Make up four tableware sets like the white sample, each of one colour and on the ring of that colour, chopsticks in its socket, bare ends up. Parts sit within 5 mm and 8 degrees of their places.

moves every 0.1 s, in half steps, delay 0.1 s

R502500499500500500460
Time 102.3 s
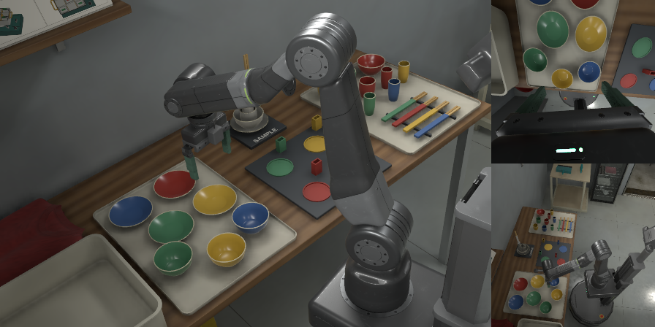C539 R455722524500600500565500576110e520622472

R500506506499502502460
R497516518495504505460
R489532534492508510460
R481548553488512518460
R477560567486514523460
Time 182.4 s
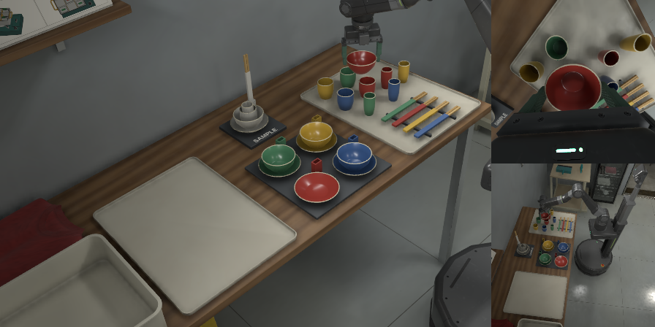C539 R572753677500600500600500500101e621649611

R459502397
R459502397
R461504397
R461502397
R459502397500500500500
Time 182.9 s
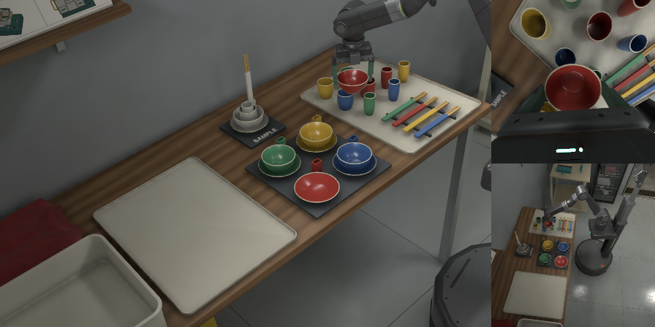C539 R560754649500600500600500500101e618644596

R460502399
R460502399
R460502399
R462502399
R462504399
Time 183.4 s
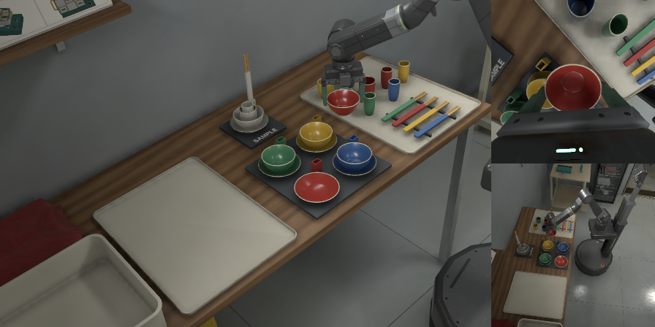C539 R548756618500600501600500500101e614643582

R461504397
R460502399
R460502399
R460502399
R462502399
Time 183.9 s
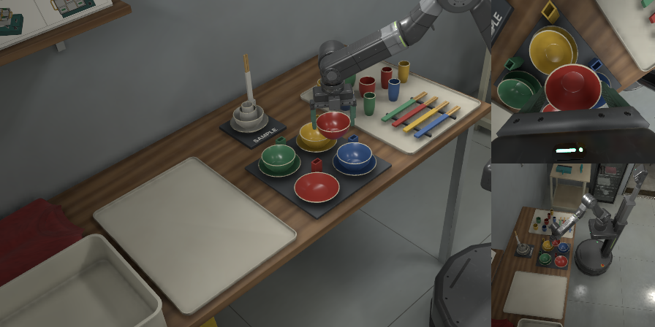C539 R537757593500600501600500500101e608645569

R462504399
R462506399
R463512402
R465524412
R472538427
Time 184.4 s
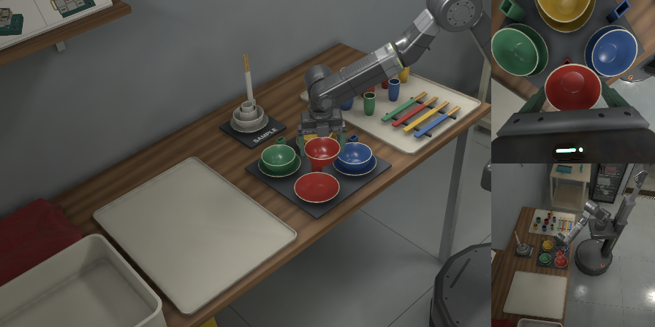C539 R526760566500600501600500500101e602651555

R483542455
R495536483
R501520498
hold
hold
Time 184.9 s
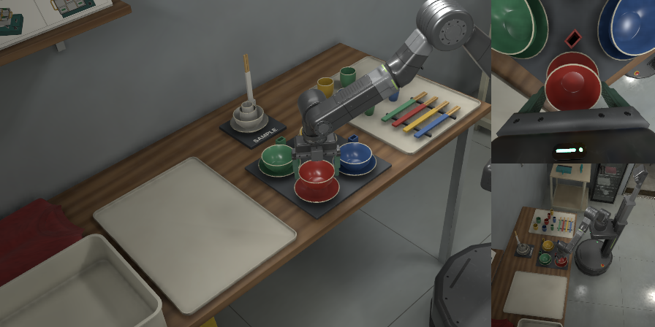C539 R522769558500600500600500500101e598656552

hold
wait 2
R505498503
hold
hold
R502496501
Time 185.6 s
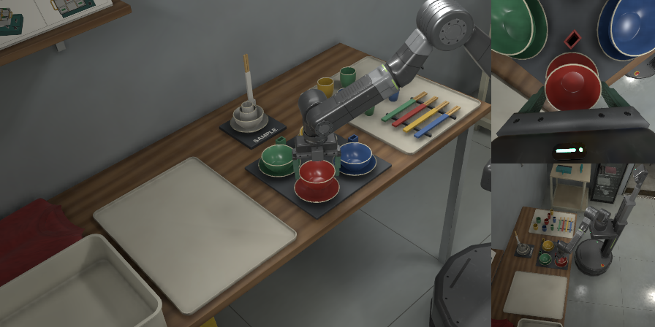C539 R523769558500600500600500500101e598656552

hold
R502500501
R500514500
R499528498
R499530498
R502522499
R502510501
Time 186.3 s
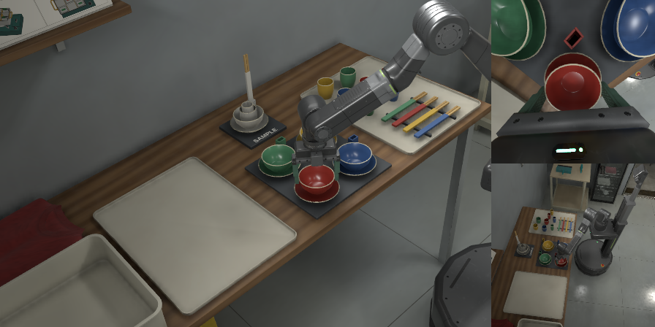C539 R522775558500600500600500500101e595659552

R502502501
hold
hold
R504498499500502500510
hold
hold
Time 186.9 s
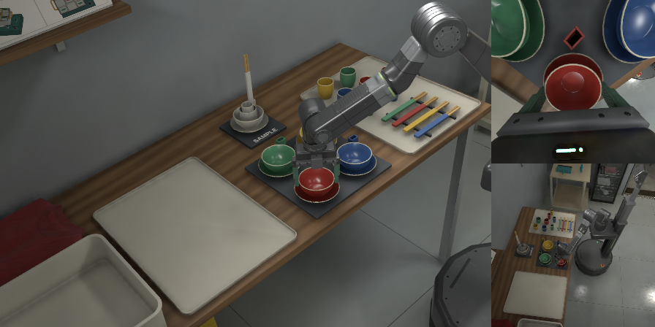C539 R522776558500600500600500499101e595660552

hold
hold
hold
R502490501
R502474501
R505460509
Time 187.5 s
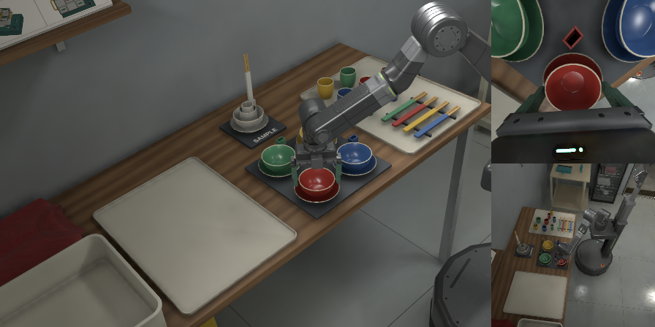C539 R522774558500600500600500499110e596658552

R508456523
R518464549500500500464
R526478578
R531490597
R533498603
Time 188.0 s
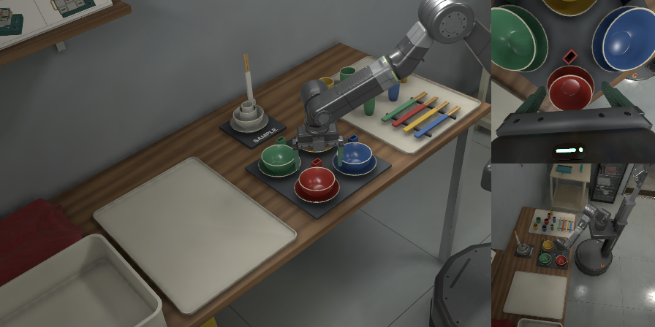C539 R526766571500600500600500499109e601652560

R533498603
R533498605
R535498604
R535498604
R535498603
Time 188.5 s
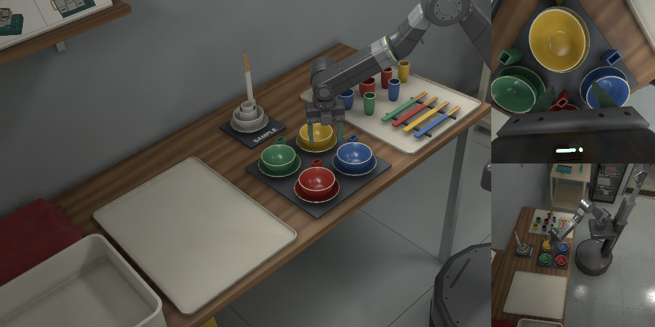C539 R535766599500600500600500499074e604650575

R533498605
R533498605
R535498604
R535498603
R533498603
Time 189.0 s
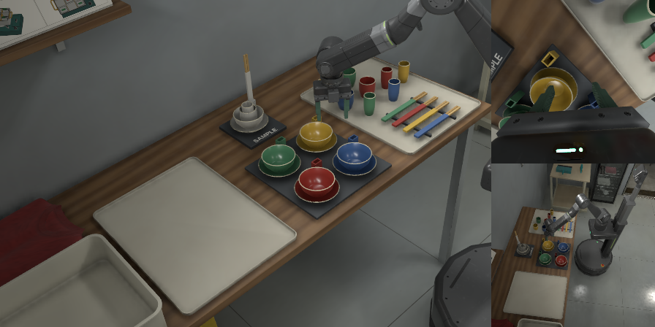C539 R544766628500600500600500499074e606651590

R533500605
R533500605
R533498603
R533498603
R533498603
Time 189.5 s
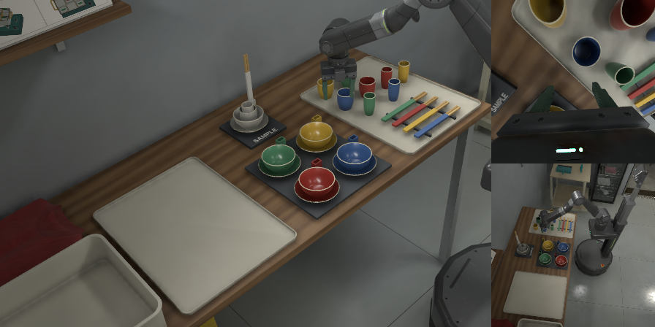C539 R552766656500600500600500499074e609656606

R533498603
R535500603
R535500603
R532498601
R529498596
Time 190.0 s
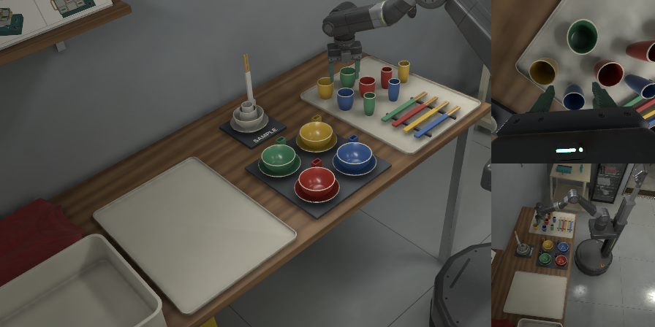C539 R561766685500600500600500499074e612665622

R524498580
R519498555
R512498530
R505498511
hold
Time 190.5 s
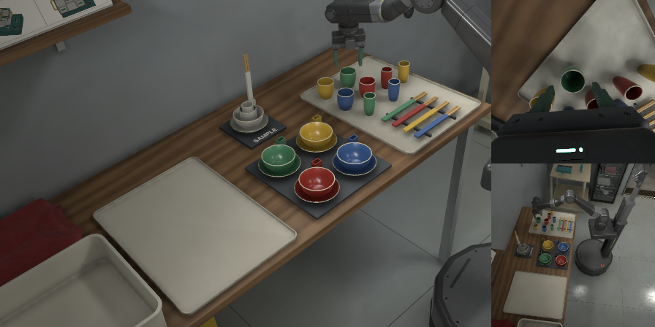C539 R566766701500600500600500499074e614672630

hold
hold
hold
R499500496
hold
hold
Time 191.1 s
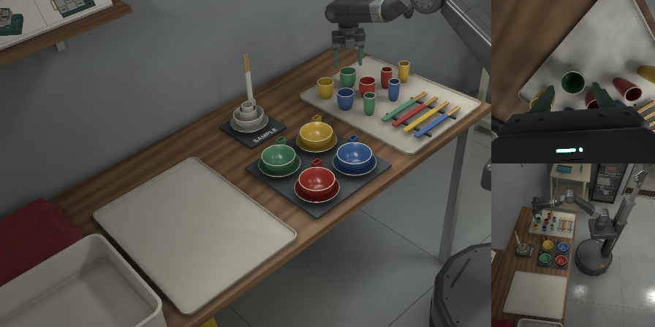C539 R566766701500600500600500499074e614672630

R501498498
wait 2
R502516499
R502534499500498500500
R502542499
R502536499
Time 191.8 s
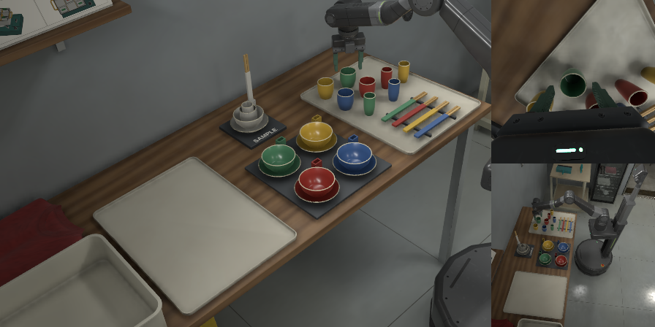C539 R566772701500600500600500500074e612675631

R501520498
R501506498
hold
R500498500500500500472
hold
R501498498
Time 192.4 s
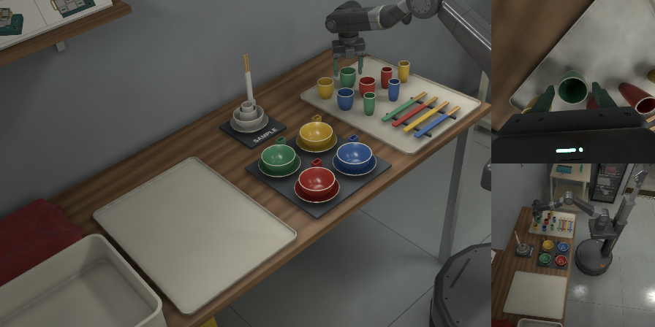C539 R566775701500600500600500500074e612676631

hold
hold
hold
R502496499
R502482499
R499464496
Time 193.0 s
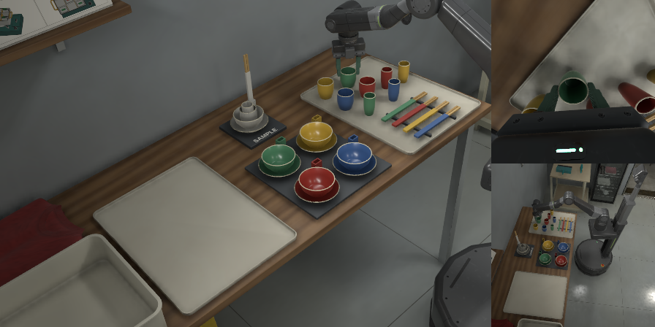C539 R566774701500600500600500500056e612676631

R494440487
R487422475
R472428450
R457444427
R447464413
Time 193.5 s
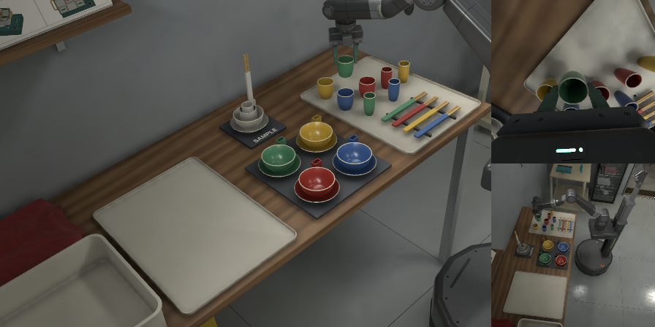C539 R560758691500600500600500500056e613665622

R446476409
R445486407
R445490407
R447496407
R447496407
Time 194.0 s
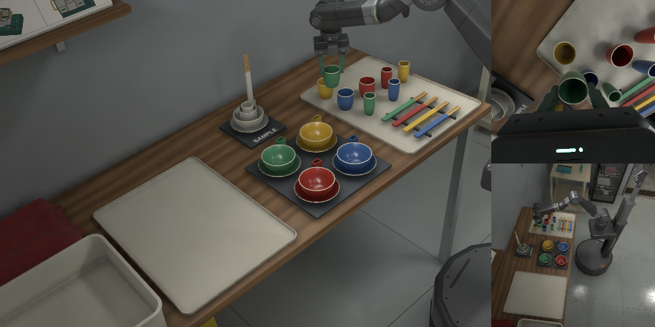C539 R543754664501600500600499500056e607660608

R445496407
R445496407
R446496409
R446496409
R447498407
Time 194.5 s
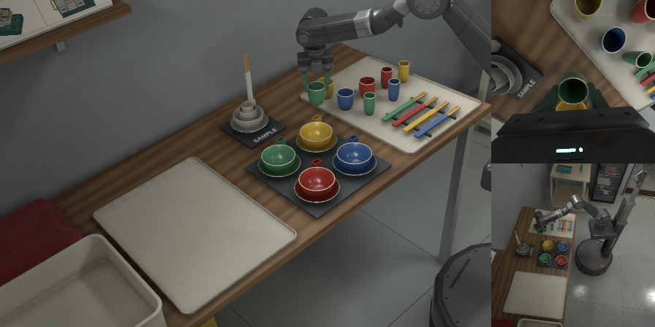C539 R527754639501600500600499500056e601659595

R447498407
R446496409
R446496409
R446496409
R448496409
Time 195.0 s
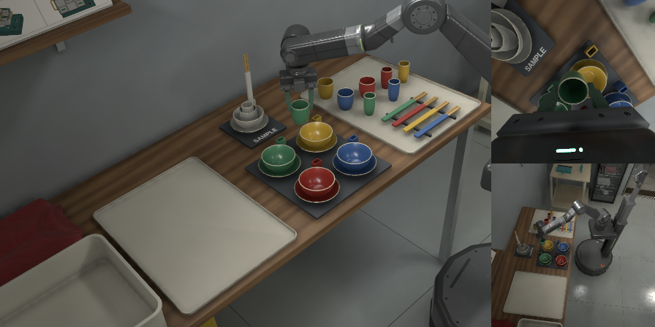C539 R514753616501600500600499500056e594663582

R448496409
R448496409
R449502412
R454508423
R471516448
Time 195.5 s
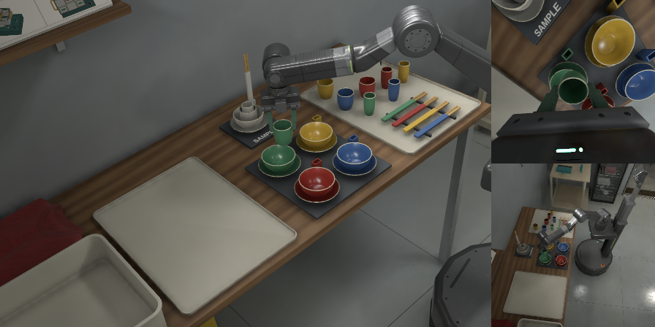C539 R498754591501600500600499500056e586673570

R486520473
R497514490
hold
hold
hold
hold
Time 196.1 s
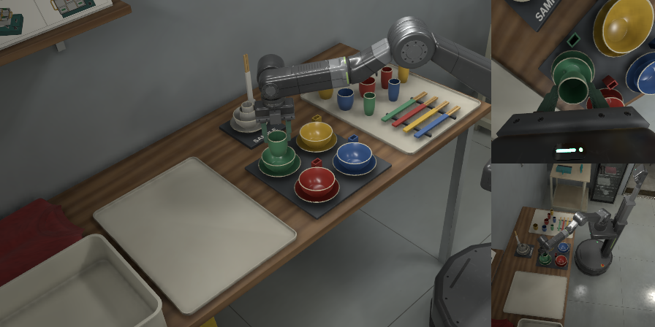C539 R497757589500600500600500500056e584675568

hold
R505496503
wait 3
R501514502
R501532502
R500548500498500501500
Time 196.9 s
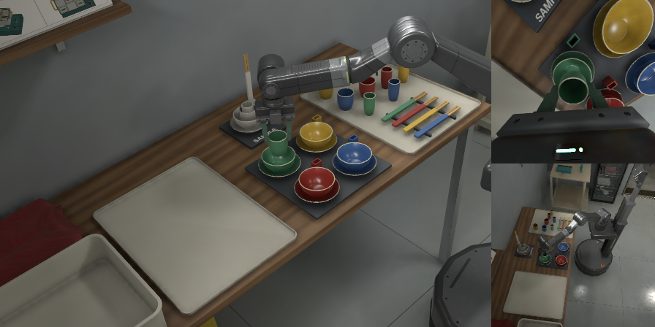C539 R497759589500600500600500500056e584677568

R502554499
R504544501
R504526501
R502508499
R502500499
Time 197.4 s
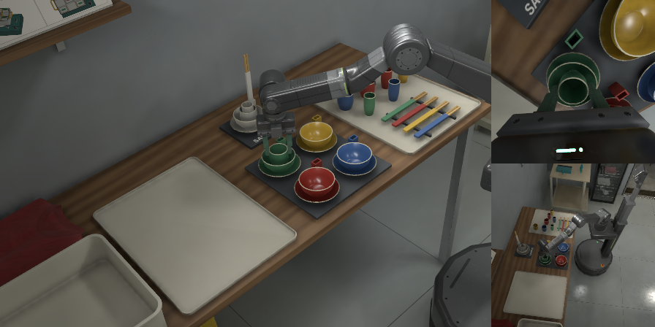C539 R497771589500600499600500500056e582681569

hold
hold
R502498501501500502513
hold
hold
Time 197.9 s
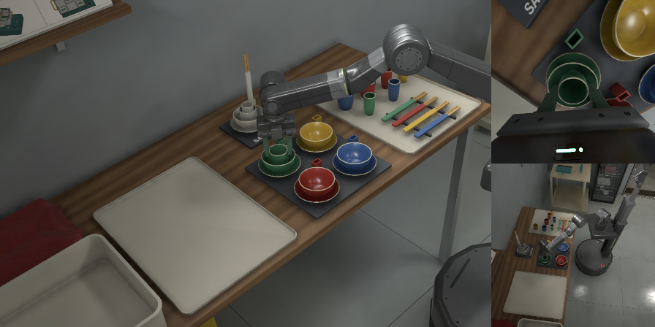C539 R497771589499600499600501500057e582680569

hold
hold
hold
R504494499
R504482499
R504468501
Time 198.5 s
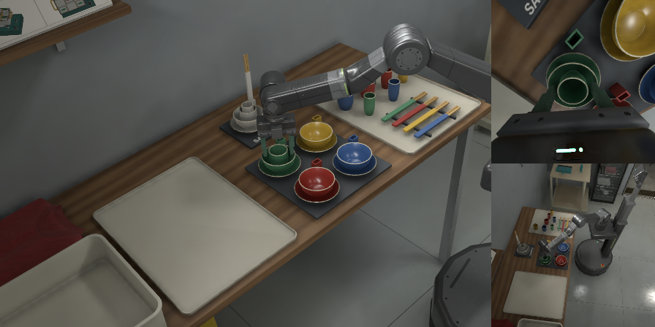C539 R497769589500600499600500500069e582679569

R514460513
R527460530500500500505
R547472551
R562490568
R571498578
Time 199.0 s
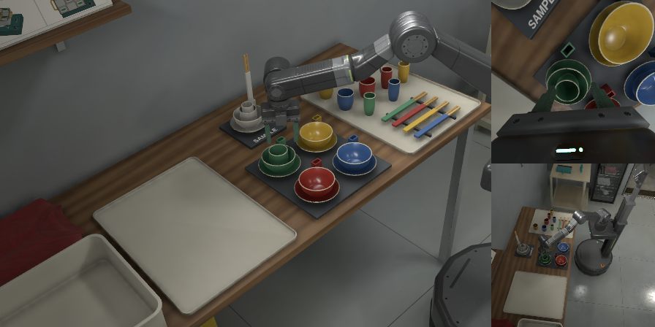C539 R504762597499600499600501500069e589669574

R574500581
R574502581
R574502579
R574502579
R574502581
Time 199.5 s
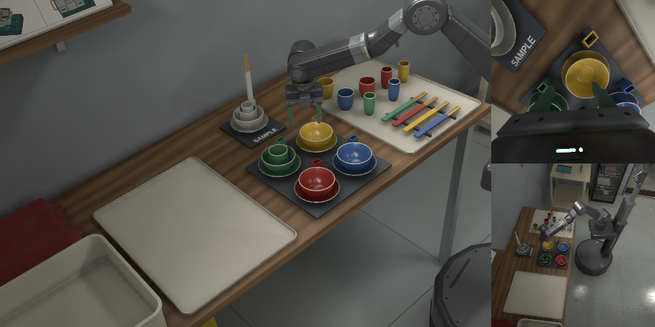C539 R523763619499600499600501500074e598659585

R574502581
R574502579
R574502579
R572502582
R572502582
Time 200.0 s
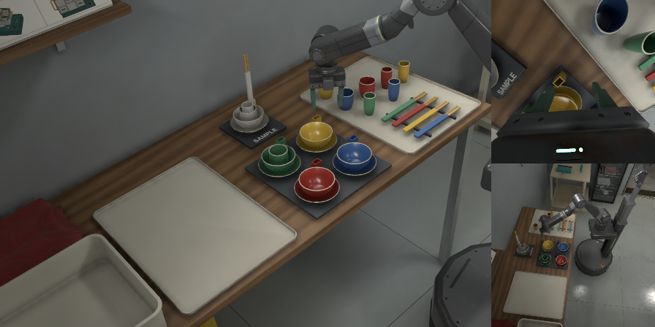C539 R545764643499600499600501500074e607654597

R574502579
R574502579
R574502579
R572502580
R572502580
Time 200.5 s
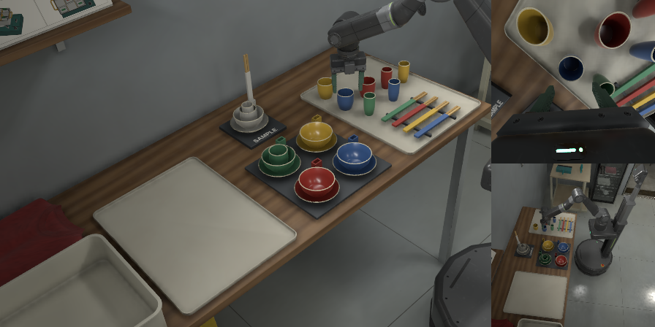C539 R563765663499600499600501500074e615652609

R571502576
R565502569
R547500551
R530500533
R516500514
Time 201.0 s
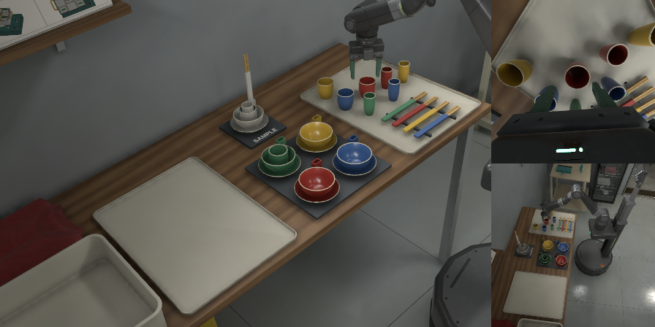C539 R578766681499600499600501500074e622654619

hold
hold
R499498498
R499502498
R501516498502502499500
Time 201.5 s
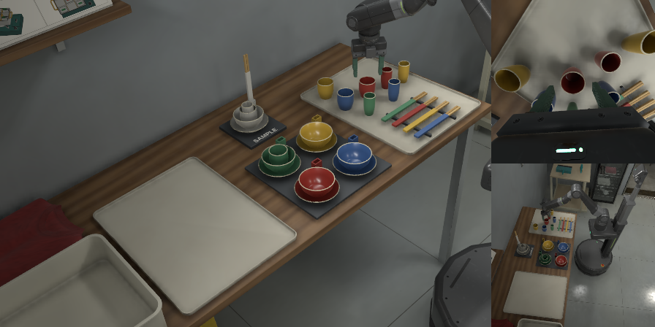C539 R580766682500600499600500500074e622654619

R501532498
R501540498
R500538500
R502522499
hold
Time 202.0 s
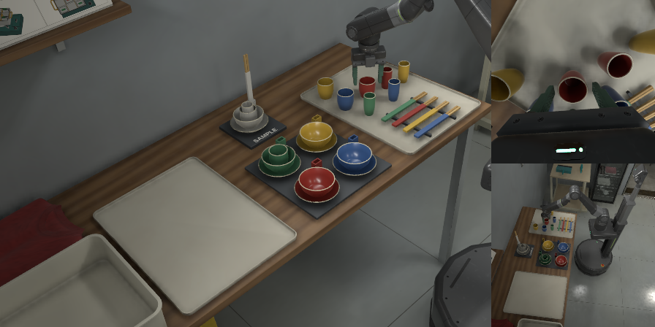C539 R580775682500600500600500499074e619658622

hold
R499498498500500500472
hold
hold
hold
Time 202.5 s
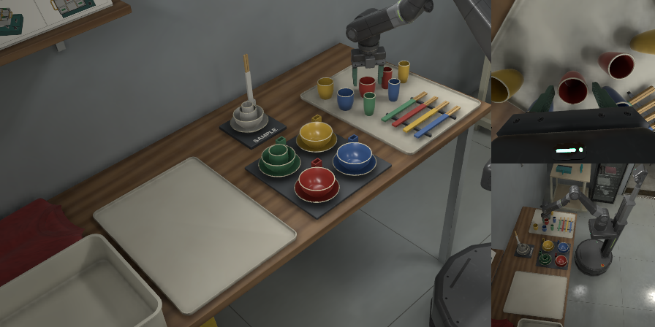C539 R580775682500600500600500499056e619658622

hold
hold
R501496498
R501482498
R501464498
R498438494
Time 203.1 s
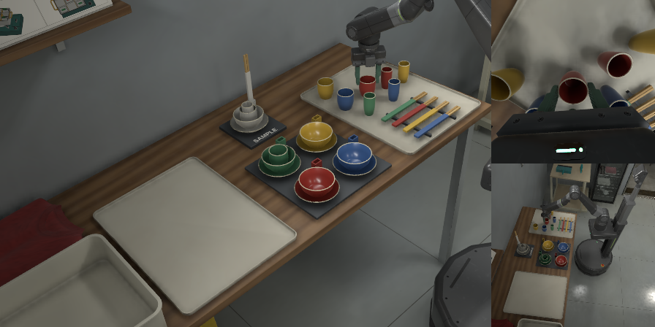C539 R580770682500600500600500499056e620656620

R494420485
R483416461
R475426439
R466444420
R461462411
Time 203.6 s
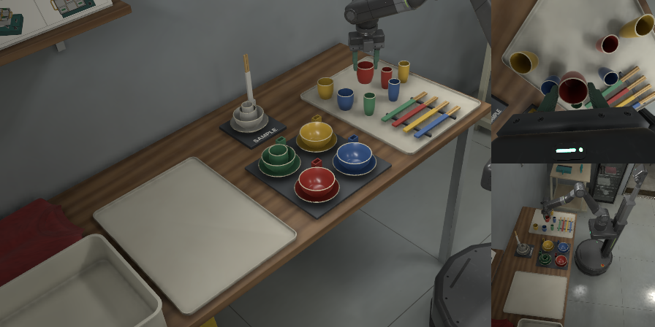C539 R574752670500600500600500499056e624645608

R457476406
R459486403
R459492403
R457496404
R456500402
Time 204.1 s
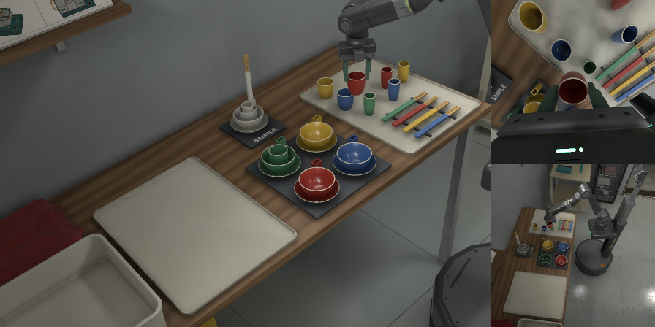C539 R562749644500600500600500499056e622640594

R457502404
R459502403
R459502403
R457502404
R457502404
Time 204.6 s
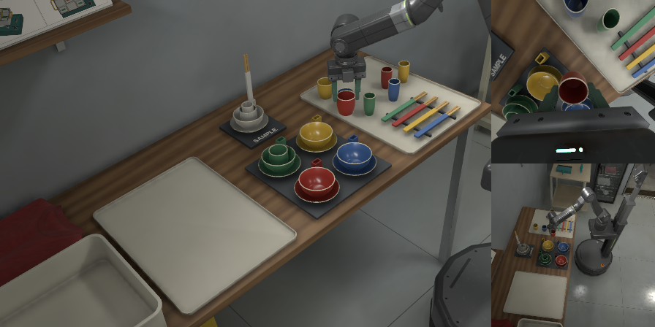C539 R550750618500600501600500499056e618639581

R459502403
R459502405
R459502405
R459502403
R457502404
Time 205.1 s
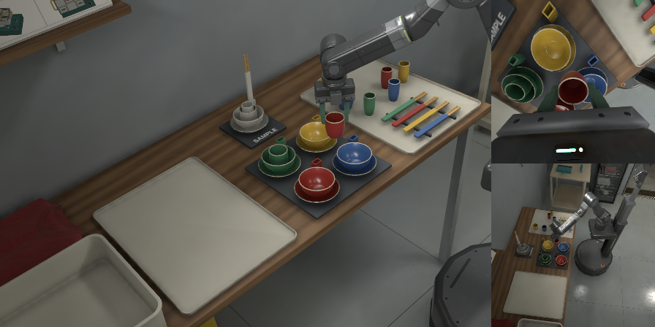C539 R538751592500600500600500499056e612642569

R459502405
R459502405
R459502405
R461508411
R466514420
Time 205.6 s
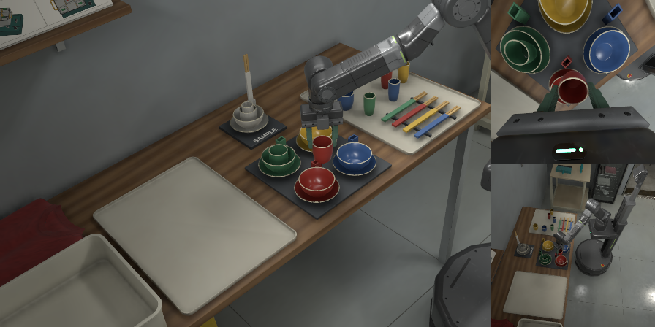C539 R526753566500600500600500499056e606648557

R477520446
R491522474
R498514492
hold
hold
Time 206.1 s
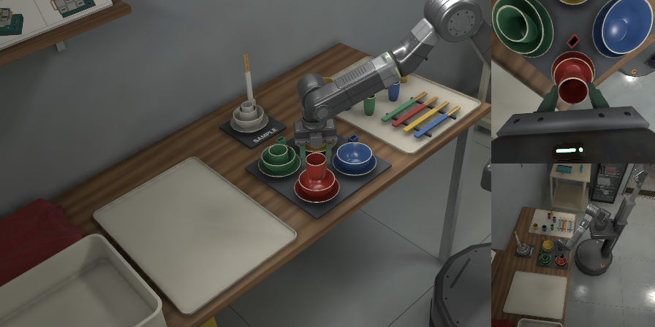C539 R522757558500600500600500499056e602651553

hold
R502514499
R502532499
R502548499498500501500
R502552499
R502544501
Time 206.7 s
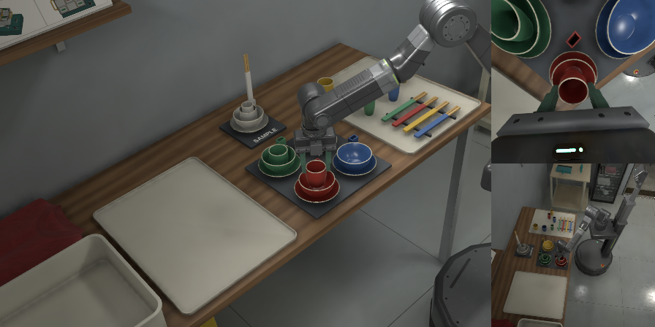C539 R522767558500600499600500499056e598656552

R502526501
R504510501
hold
hold
hold
R502498499500498500513
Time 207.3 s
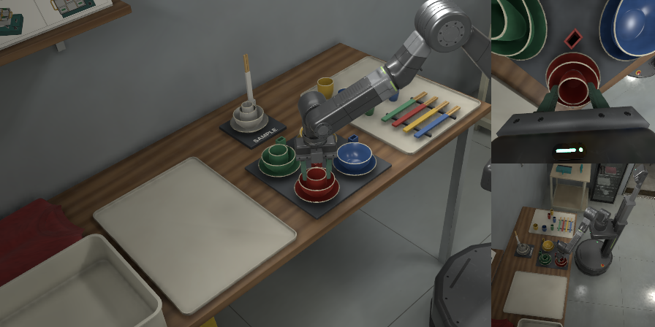C539 R522771558500600499600500499056e597657552

hold
R502498499500500500500
hold
hold
hold
R502488501
